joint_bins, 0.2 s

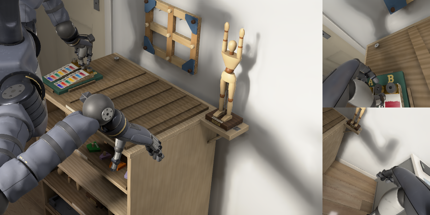R joints 107 108 -83 137 -83 73 -168, 341 -360 257, 0 0 -100, 94 34 0, 96, tips 15 -12 123, 21 106 124, 4 106 125, -13 107 122, -28 104 102. L joints -7 129 -51 129 20 -35 140, 310 545 77, 1 -1 -100, -61 -79 0, 15, tips 16 -26 124, 15 -67 126, 7 -45 65, -10 -41 58, -22 -41 51. Torso joints 643. Base. Camera 126 -1454 1109, 21 82 -53, 97 -23 4

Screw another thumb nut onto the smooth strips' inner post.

128 128 128 128 128 128 128 255 128 128 128 128 128 128 128 128 128 128 128 128 128 128 128 103 131 165 127 198 93 147 37 128 128 128 128 128 128 128 128 128 128 128 128 127 128 129 127 128 128 128
